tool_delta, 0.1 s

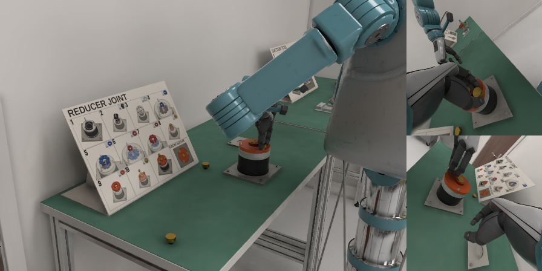R 227 485 1375, 0 100 0, -88 0 -47, 10, tips 16 29 124, 15 65 126, 7 43 74. L 197 469 1179, 0 100 -1, -34 -1 -94, 25, tips 15 -27 124, 24 -67 125, 6 -67 125. Base. Camera 589, 1 36 93, 100 -3 0

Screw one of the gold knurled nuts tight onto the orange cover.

R500500500500500500501t500499500i500501499m500500500 L500499499501500448501t500500500i500500500m500500500
